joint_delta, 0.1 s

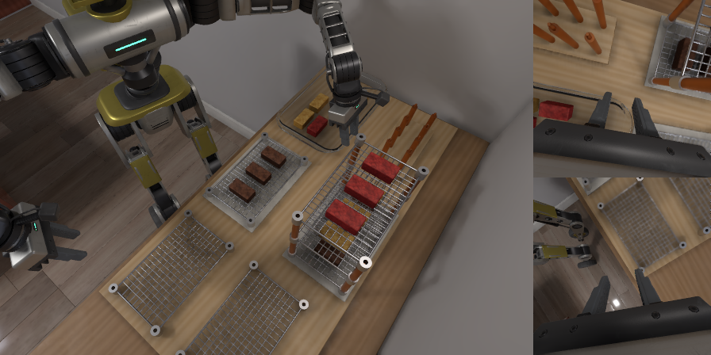R joints 115 69 -112 100 -64 79 -61, 427 -301 205, 1 34 -94, 100 -4 0, 42. L joints 86 69 -89 97 -104 76 48, 494 393 135, 26 9 -96, 31 -95 0, 35. Torso joints 394. Base. Camera 840 -101 828, -44 28 -85, 56 83 -1

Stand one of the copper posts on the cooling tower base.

L515499479416499442426500 B500500500
